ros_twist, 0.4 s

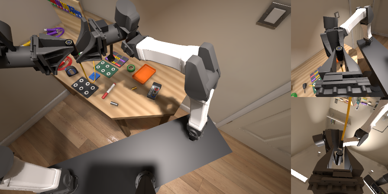R 389 79 406, -29 95 10, -94 -27 -22, 33. L 376 79 459, -1 -97 -25, -99 5 -16, 22. Camera 16 -23 689, 46 -17 -87, -35 -94 0

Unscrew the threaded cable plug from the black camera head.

right_twist: {linear: {x: -0.004, y: -0.001, z: -0.003}, angular: {x: -0.05, y: -0.04, z: 0.19}}
right_gripper: {position: 0.014}
left_twist: {linear: {x: 0.001, y: 0.000, z: 0.000}, angular: {x: 0.00, y: -0.01, z: 0.00}}
left_gripper: {position: 0.012}
